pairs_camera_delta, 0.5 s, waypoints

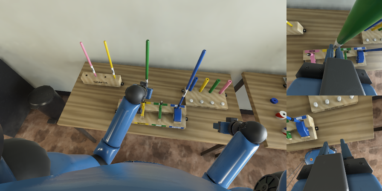R 387 155 707, 4 13 99, 99 10 -6, 41. L 15 -32 767, 21 -13 97, 95 28 -17, 11. Base. Camera 872, 0 -52 -85

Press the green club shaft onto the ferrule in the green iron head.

R: position x=+0 y=+0 z=+0 | L: position x=+73 y=+39 z=-12 rotation rx=-0.3 ry=-2.3 rz=-4.3 grip=-11 | base forward=+0 left=+0 turn_left=+0.0
